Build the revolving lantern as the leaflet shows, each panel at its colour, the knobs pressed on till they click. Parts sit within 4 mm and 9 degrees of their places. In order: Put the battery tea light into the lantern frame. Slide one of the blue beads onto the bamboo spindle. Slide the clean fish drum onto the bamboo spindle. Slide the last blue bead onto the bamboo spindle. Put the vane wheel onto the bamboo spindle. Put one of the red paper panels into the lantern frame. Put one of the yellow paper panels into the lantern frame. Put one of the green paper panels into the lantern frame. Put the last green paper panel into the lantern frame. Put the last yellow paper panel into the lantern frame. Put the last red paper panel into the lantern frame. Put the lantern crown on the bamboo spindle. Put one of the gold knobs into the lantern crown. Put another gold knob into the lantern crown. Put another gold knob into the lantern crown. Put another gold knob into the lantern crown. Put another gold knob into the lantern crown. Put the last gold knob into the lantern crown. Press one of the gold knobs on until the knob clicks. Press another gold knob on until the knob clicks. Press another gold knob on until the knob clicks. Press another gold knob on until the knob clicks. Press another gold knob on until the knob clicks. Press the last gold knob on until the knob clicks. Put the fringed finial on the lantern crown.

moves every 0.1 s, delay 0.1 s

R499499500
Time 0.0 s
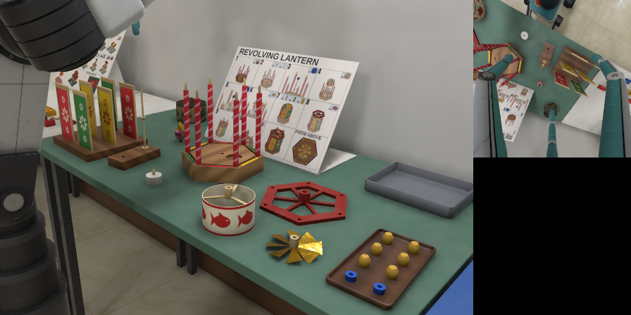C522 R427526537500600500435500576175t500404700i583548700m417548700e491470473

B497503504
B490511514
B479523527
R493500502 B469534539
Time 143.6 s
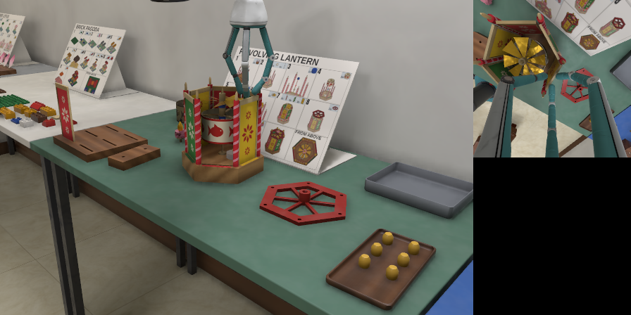C522 R507557507501600503580501439021t500482700i515508699m485508699e475492418

R437484526499479499500
R432489527499478500500e503497521
R431493527499479500500e503494523
R430496527499479500500e502496528
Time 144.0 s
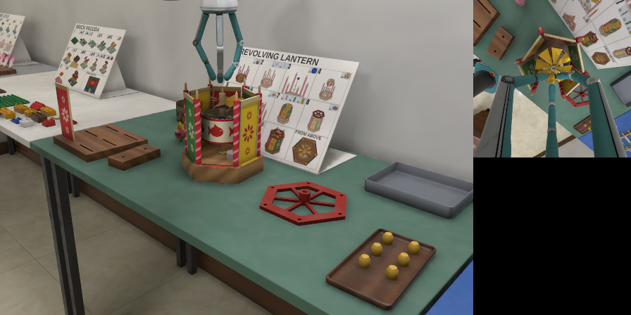C522 R489551515501600503591500458022t500483700i515508700m485508699e476491423

R430499527499479500500e502497530
R430501527499478500500e501499535
R430503527500478501500e500499536
R430504527500478501500e498499541
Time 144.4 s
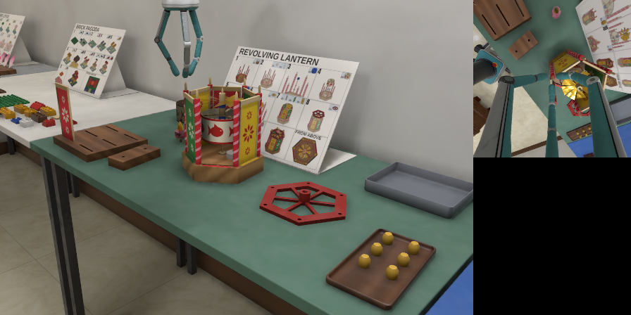C522 R469551524501600502597499478022t500483700i515508700m485508699e477490433

R430505527500478501500e497499542
R431505527500478500500
R431505527500478500500
R431505527500478500500
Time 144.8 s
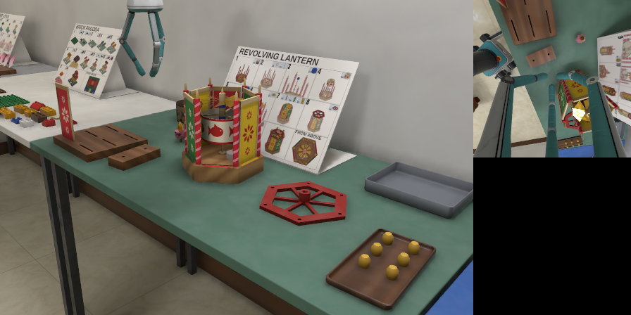C522 R447552533501600502600499503022t500483700i515508700m485508699e476489448

R430505527499479500500
R430506527499479500500e482502557
R430506527499479501500e479500556
R431506527500478501500
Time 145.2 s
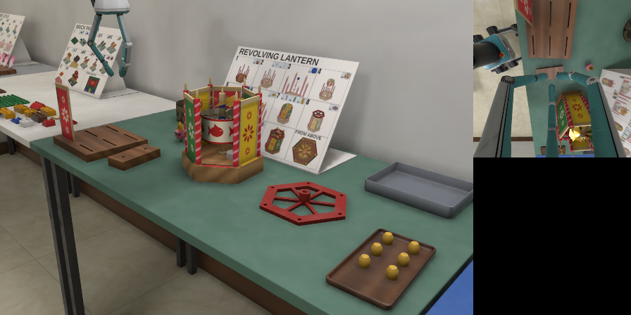C522 R422555544501600501595499530022t500483700i515508700m485508699e472490467

R431505527500478501500
R431506527500478500500
R433508526500479500500
R438509523500481500500e466504546
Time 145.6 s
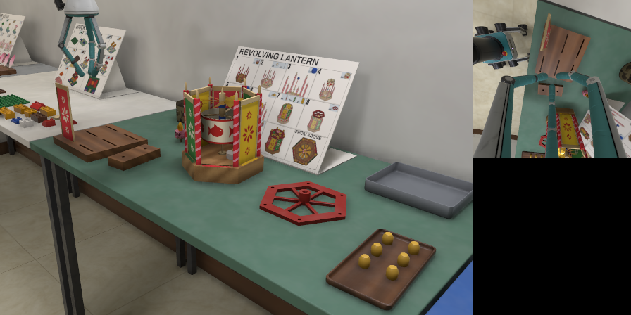C522 R400557553500600500585500553022t500483700i515508700m485508699e462490487

R451510518501485501500
R466509512501490501500
R482506506
R492502502
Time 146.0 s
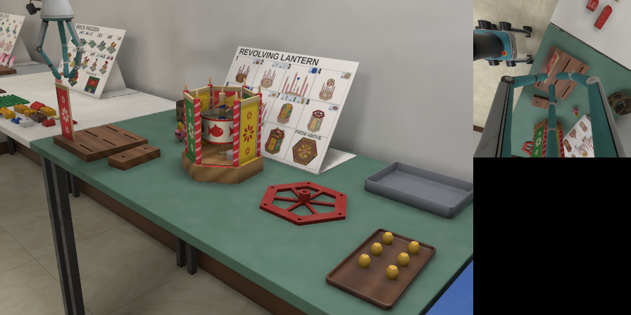C522 R383561560500600500574500568022t500483700i515508700m485508699e452491501

R497500500500499500500
hold
hold
hold
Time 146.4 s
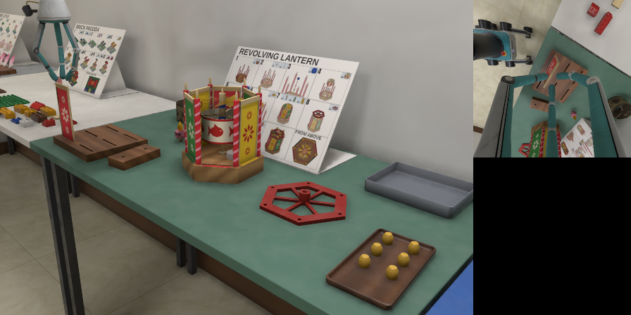C522 R381561561500600500572500569022t500483700i515508700m485508699e451492502

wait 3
R499507499t500502500i496498499m502499500
R499514499t500507498i490495497m508496498
R499518499t500502499i497498499m502499499
R499516500t500499501i502502501m499501501
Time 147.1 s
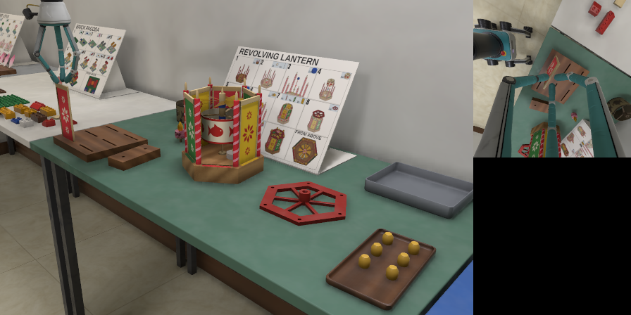C522 R381564561500600500572500569010t500487698i509505698m490506698e451493502

Ri505503502
Rt500499501
hold
hold
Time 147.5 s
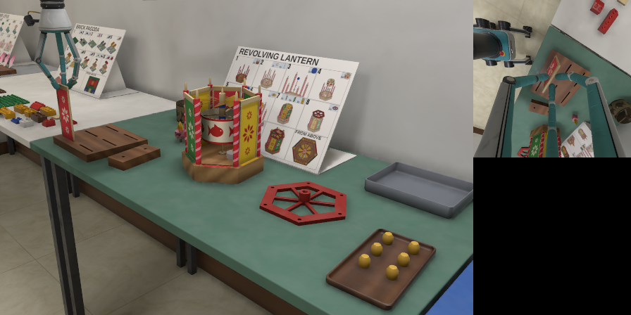C522 R381568561500600500572500569018t500485700i513508700m487507700e451495502

R498499499t500504500i497498500m503498500
Rt500506500i495497500m505497500
Rt500506500
Rt500506500i495497500m505497500
Rt500501500i495497500m501499500
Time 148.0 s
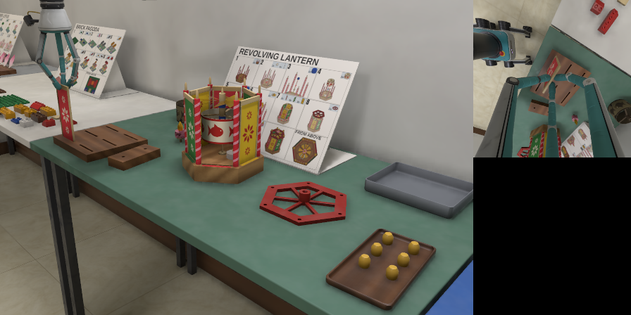C522 R381568561500600500572500569008t500490700i509506700m491506700e451496502

Rt500500499i495496499
Rt500507498i495496498m506496498
Rt500516494i488492493m515491493
Rt500523491i480487489m523486489
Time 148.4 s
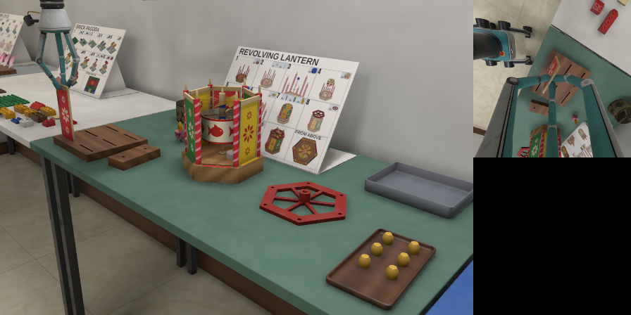C522 R381568561500600500572500569004t500491700i505505700m493505700e451496502

Rt500524490i476483487m524483487
R499498499t500522491i477483487m522483488
R499493500
R500486499i478483487m521483488
R501479498
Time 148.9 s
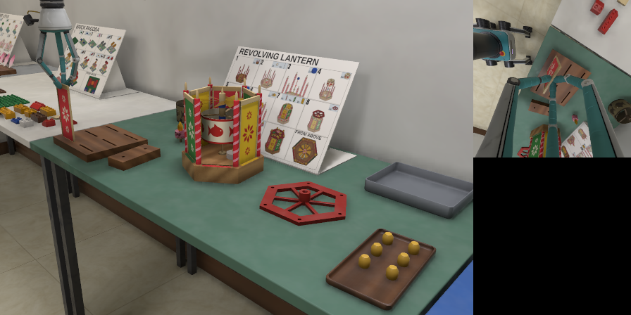C522 R381567561500600500572500569001t500493699i504505699m496505699e451495502

R505475495501499500500
R515475487501498500500i479482488m521482488
R527477479501496500500
R541483469501493499500e533490457
